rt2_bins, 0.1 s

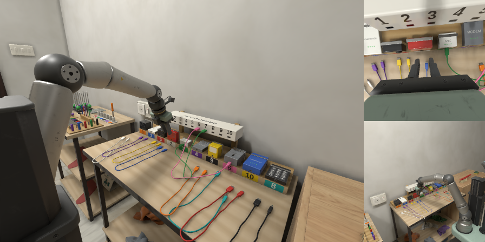R 178 -585 103, 0 -38 -92, -100 0 0, 24. Base. Camera -393 -30 423, 62 -72 -31, -76 -65 2

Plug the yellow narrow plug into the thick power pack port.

0 142 131 119 128 128 128 200 128 128 128
